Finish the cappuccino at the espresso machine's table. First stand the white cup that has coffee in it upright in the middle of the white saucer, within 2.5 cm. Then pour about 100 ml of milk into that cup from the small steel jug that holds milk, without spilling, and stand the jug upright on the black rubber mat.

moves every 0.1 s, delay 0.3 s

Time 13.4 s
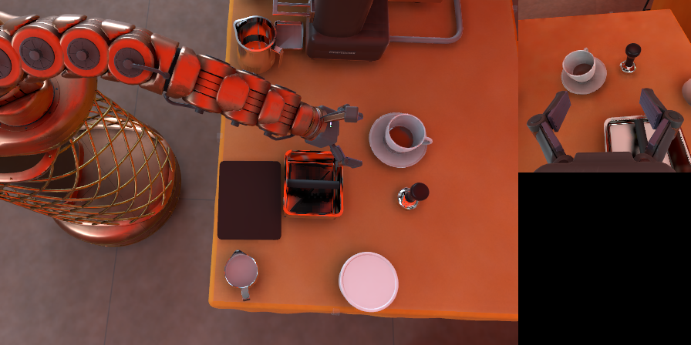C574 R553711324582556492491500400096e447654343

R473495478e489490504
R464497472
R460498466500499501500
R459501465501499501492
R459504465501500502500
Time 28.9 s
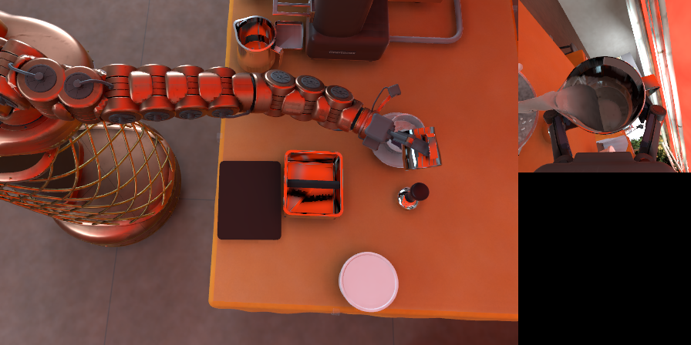C574 R591717320585492449476406476076e479708352

R500502496515500502500
R500503495519500503500
R500503495520500503500
R500507496520500503500
R500508499519500503500
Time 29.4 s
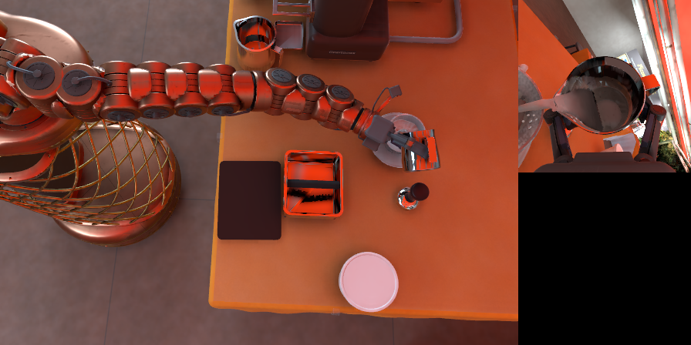C574 R591719320586499448478408466076e479704352

R499506498519501503500
R499507499519500503500
R499505500517500503500
R499503500514500502500
R499501501508500501500
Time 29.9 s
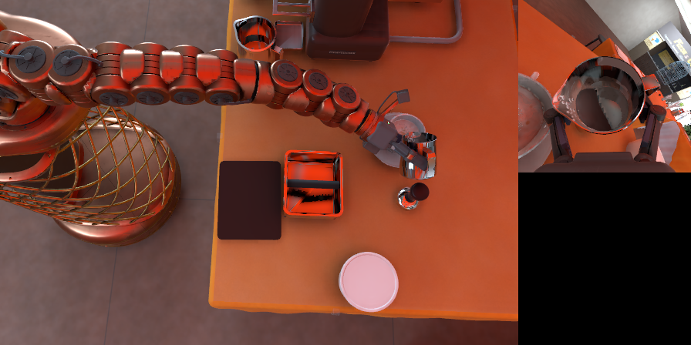C574 R591723318585521452482425436076e480691352

hold
hold
hold
R500500500
hold
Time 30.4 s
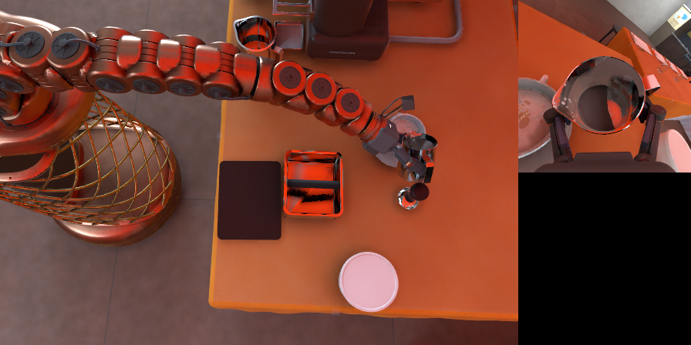C574 R591724318584532457484440422076e481685352

hold
hold
hold
hold
hold
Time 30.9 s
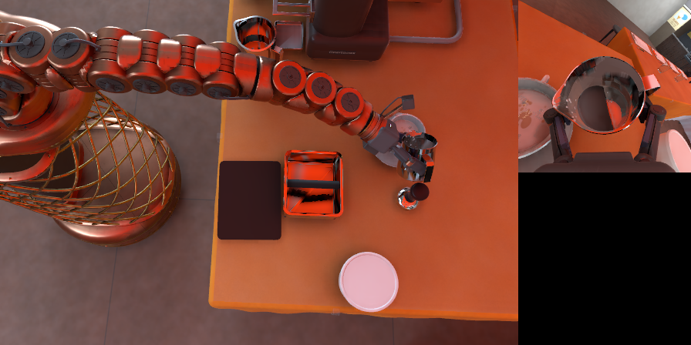C574 R591724318584532457484439422076e481686352

hold
R498497500502500500500
R495494499504500501500
R491488498508500502500
R486482497511500502500
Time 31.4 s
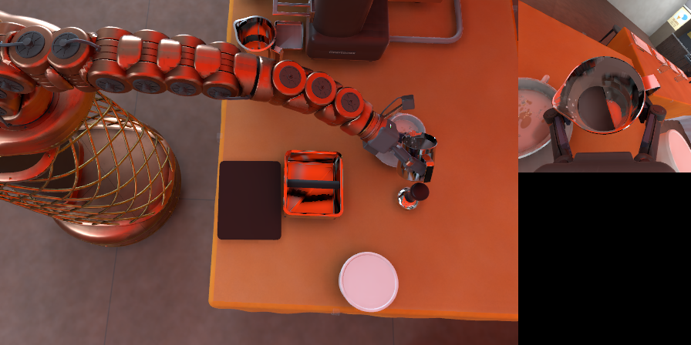C574 R591724318584532457484439422076e481686352

R479476496514500502500
R472478496515499503500
R466479495515497502500
R457485493514496502500
R456489494512495503500
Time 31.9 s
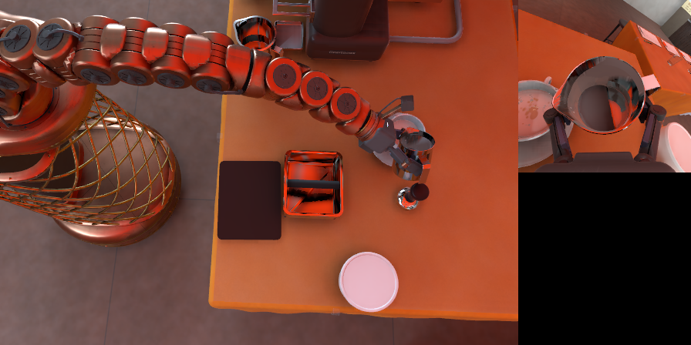C574 R585718317584541463485452413076e477671349

R463495496508496503500
R471499498506496502500
R474501498504497501500
R473500498504497501500
R468501498504496501500
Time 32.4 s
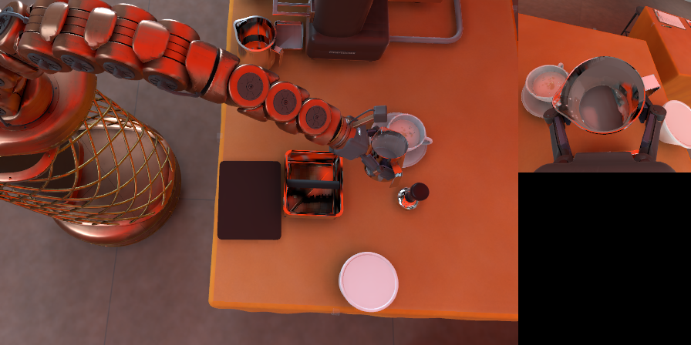C574 R567710314584550479492472404076e462649339

R461503496505495502500
R457501495506494502500
R452503495505493502500
R448502494505492502500
R446503495506492502500
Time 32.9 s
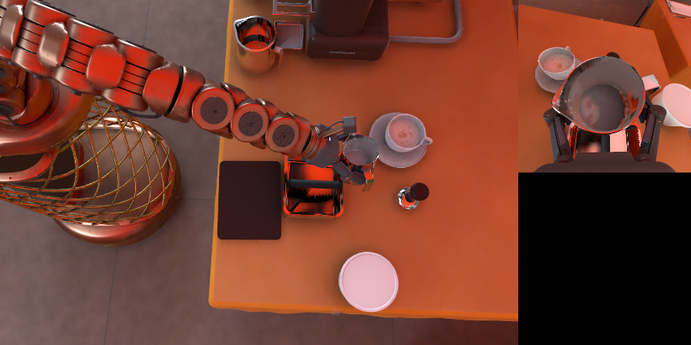C574 R551710312584553488499480402076e448645326

R447504493506492503500e458488468
R447507492505492503500e463490472
R444511492505491504500e462491473
R446512492505492503500e467492478
R454518494504493504500e477493483
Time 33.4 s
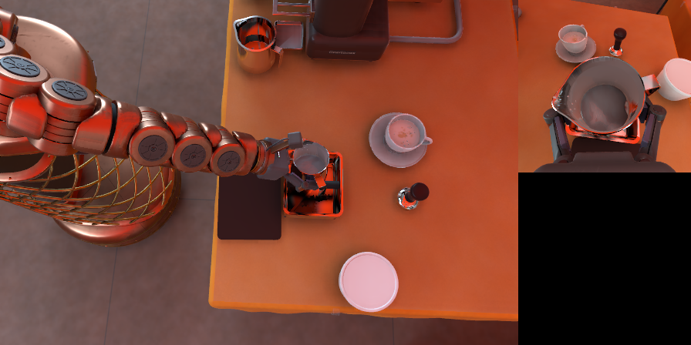C574 R527711310583555504511490401076e425641308

R459522493504494503500e480504481
R466527494503494503500e484511481
R478530495e490520483
R487532497501498501500
R493530498
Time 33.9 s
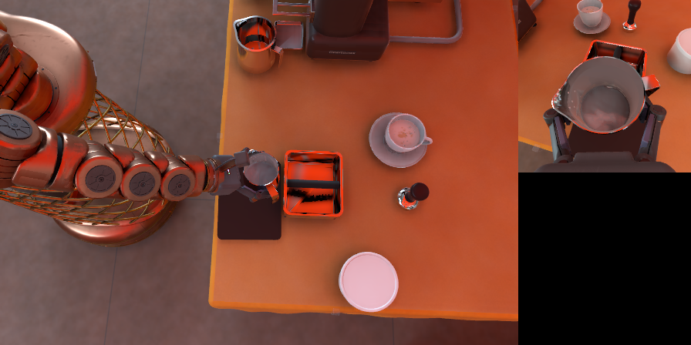C574 R501719307579558518524498403076e406641295

R495526499
R497523500
R497520500
R498516499
R499513499499499500500
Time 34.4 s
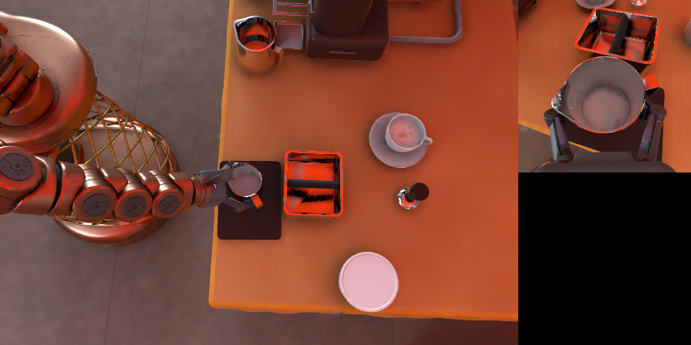C574 R494734306578558522527500404076e402655287

R499509500
R499506500
R500503500
R500502500
hold
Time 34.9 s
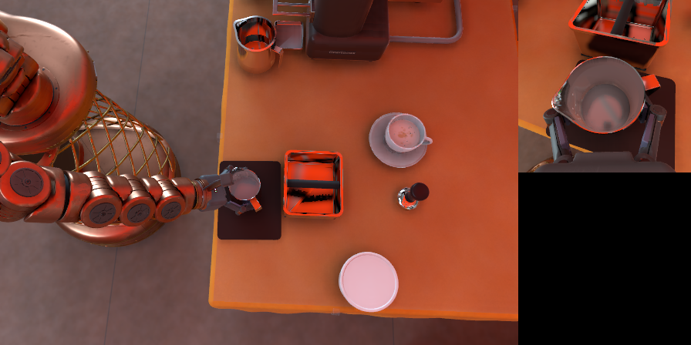C574 R493742306578559523528500404076e401663285

hold
R500501500500500500512
hold
R500501500
hold
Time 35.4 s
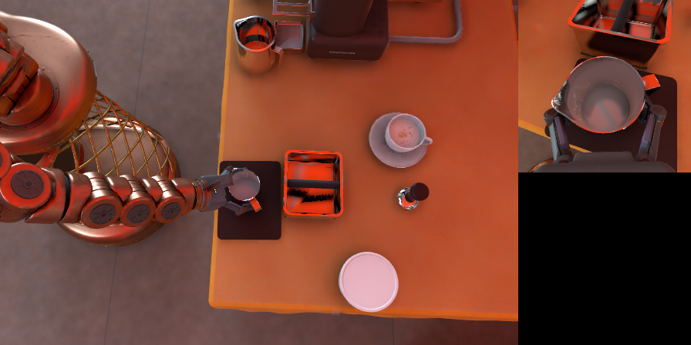C574 R493743306578558523528500404076e401664285

hold
hold
hold
R497498499
R492494498
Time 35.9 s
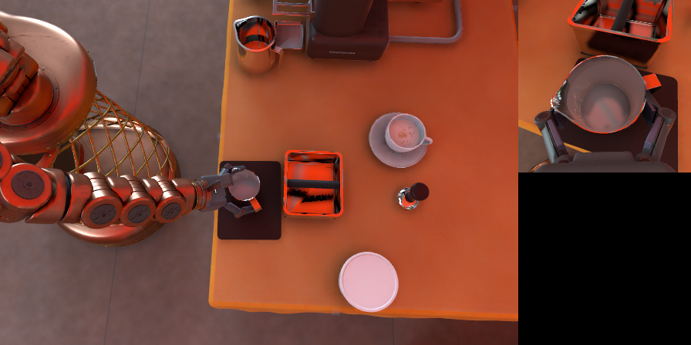C574 R493743306578558523528500404088e401664285

R486488495
R481482494
R477474494
R478466493e485459504
R483460494e493449511
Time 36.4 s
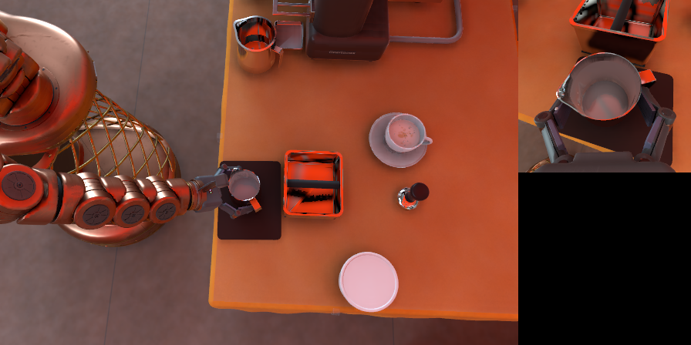C574 R490741304578559523528500404088e398662284

R488459497
R493468499
R496480500
R499490500
hold
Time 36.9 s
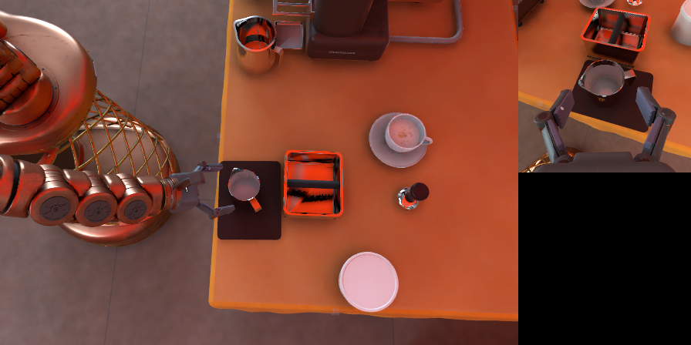C574 R480723302578559522528499404088e390641288

hold
hold
hold
hold
hold
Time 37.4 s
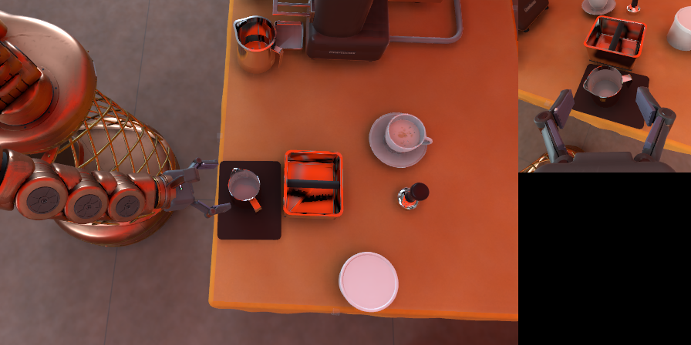C574 R479718301578559523528500404088e390636290

hold
hold
hold
hold
hold
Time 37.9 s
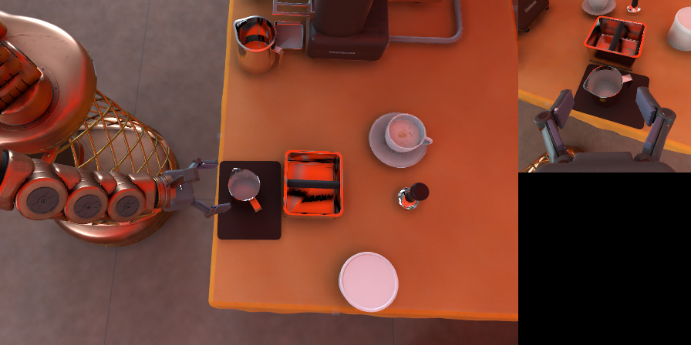C574 R479718301578558523528500404088e390636290

hold
hold
hold
hold
hold
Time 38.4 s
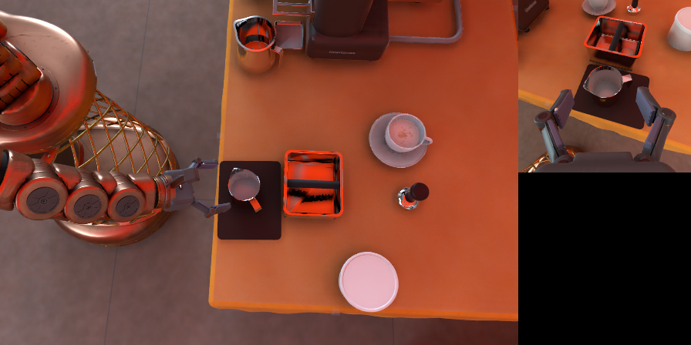C574 R479718301578558523528500404088e390636290

hold
hold
hold
hold
hold
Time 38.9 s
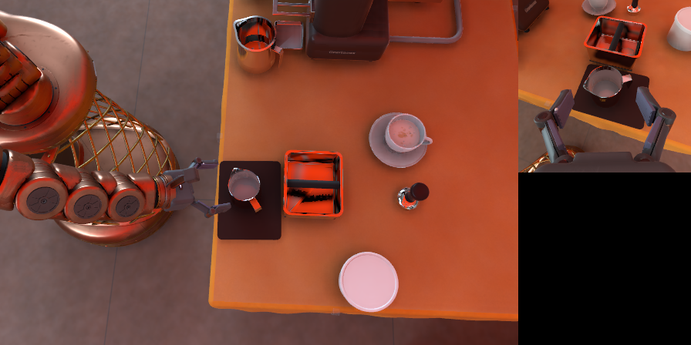C574 R479718301578558523528500404088e390636290

done
